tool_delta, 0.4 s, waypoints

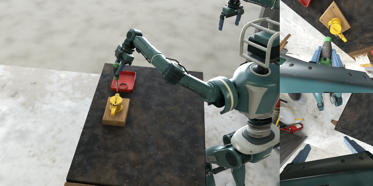R 529 988 1652, 0 100 0, -88 0 -48, 110. L -98 1068 1325, -43 88 -20, 42 0 -91, 33. Base. Camera 2204, 1 68 73, 100 -2 0

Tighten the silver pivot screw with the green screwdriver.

R500500500 L501502506500500500468 B500500500
